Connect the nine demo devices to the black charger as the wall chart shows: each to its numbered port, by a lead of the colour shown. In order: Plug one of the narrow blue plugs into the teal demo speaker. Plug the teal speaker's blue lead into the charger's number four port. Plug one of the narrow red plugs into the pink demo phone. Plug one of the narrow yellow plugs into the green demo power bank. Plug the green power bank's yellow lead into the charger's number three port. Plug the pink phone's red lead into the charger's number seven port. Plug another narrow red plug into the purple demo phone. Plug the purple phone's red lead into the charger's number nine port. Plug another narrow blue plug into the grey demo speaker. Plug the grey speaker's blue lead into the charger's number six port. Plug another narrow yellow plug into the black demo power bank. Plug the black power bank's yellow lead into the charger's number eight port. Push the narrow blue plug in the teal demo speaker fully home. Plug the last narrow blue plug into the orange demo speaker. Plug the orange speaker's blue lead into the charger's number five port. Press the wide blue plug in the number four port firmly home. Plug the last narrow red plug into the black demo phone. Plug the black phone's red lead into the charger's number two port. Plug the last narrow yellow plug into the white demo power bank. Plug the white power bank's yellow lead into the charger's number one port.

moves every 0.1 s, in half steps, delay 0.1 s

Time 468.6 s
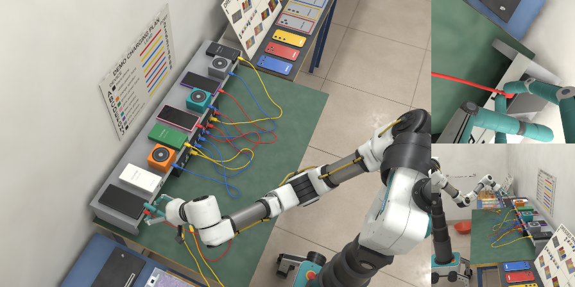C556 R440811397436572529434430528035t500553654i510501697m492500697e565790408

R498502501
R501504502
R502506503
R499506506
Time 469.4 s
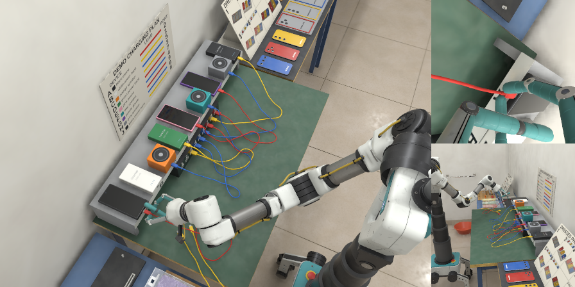C556 R440812398437572529434430528035t500553654i510500697m491501697e565790409

hold
hold
R492496503
R488492503
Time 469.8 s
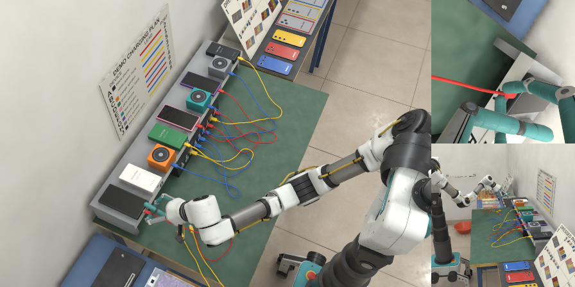C556 R440812398437572529434430528035t500553654i510500697m491501697e565790409

R486492505
R485494506
hold
Ri498506501m503500499
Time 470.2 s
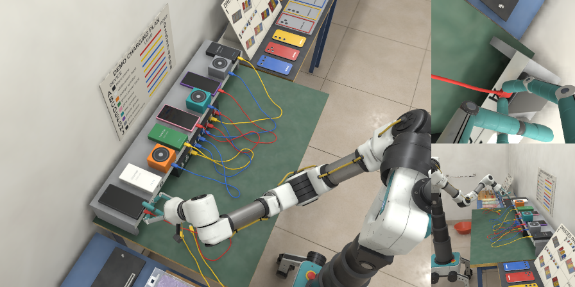C556 R438811399436572529434430528037t500553654i509505698m492506698e564789409

Ri500501500m501500500
Ri499500500
Ri498499500
R502498499
hold
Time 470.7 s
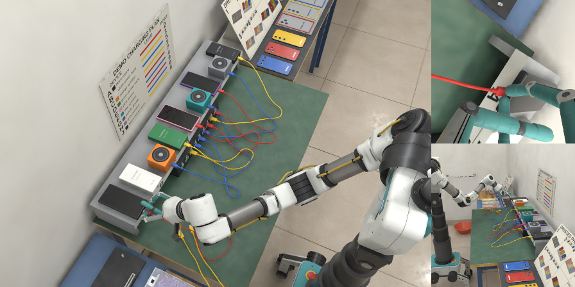C556 R438811399436571529434430528035t500553654i507505698m492506698e564789409

R507498495
R514496493
R521496488
R525494487
R521494488
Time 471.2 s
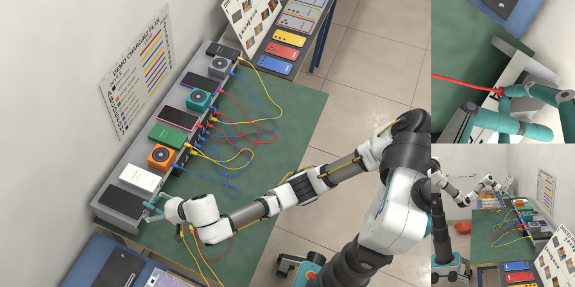C556 R440810398436571529434430528035t500553654i507504698m492506698e565790409

R513496491
hold
R502498496
hold
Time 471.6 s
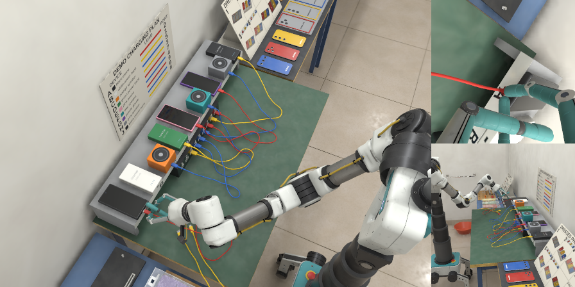C556 R442810397436571529434430528035t500553654i507504698m492506698e566791408

hold
Ri509504501m492503501
hold
Ri507504501m494502501
hold
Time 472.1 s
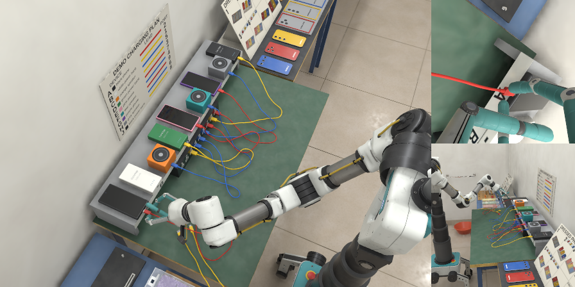C556 R442810397436572529434430528046t500553654i515509699m485509699e566791408

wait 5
R502500499502500503500
R502502499503500508500
R503506498504500509500
R503506498505500511500
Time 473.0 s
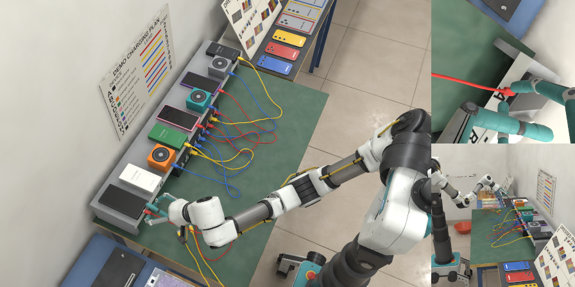C556 R442810397435570530436428527046t500553654i515509699m485509699e568792409

R502506499503500512500
R501506502503500512500
R503506501502500511500
R502506499504500509500
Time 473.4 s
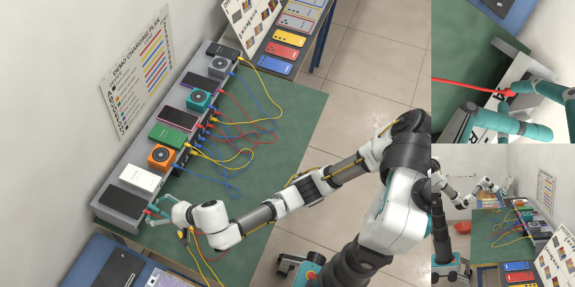C556 R442811398430564531441424526046t500553654i515509699m485509699e571794410

R502506499504498509500
R502506499505500511500
R502508499504500509500
R502510499503500508500
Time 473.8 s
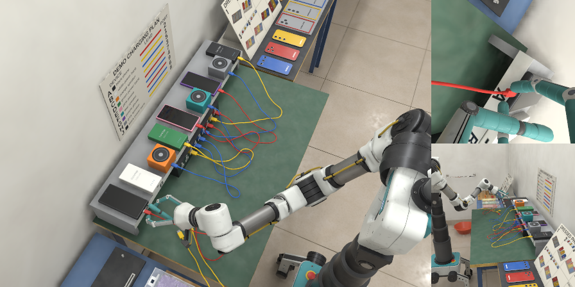C556 R442812398427560533445420524046t500553654i515509699m485509699e573796411

hold
R502504499
Re498498508
hold
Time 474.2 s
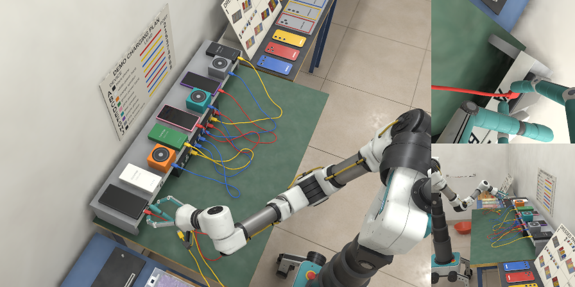C556 R442814398425557533447418523046t500553654i515509699m485509699e574796412

hold
hold
Ri495497499m506497499
hold
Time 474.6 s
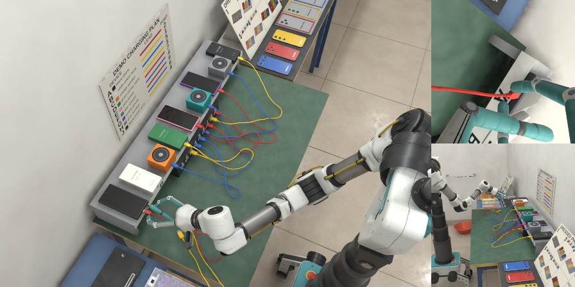C556 R442814398425557533447418523045t500553654i514508699m486508699e574796413

Ri495497499m506496498
Ri495497499m506496498
Ri495497499m505497499
Ri495497499m505497499
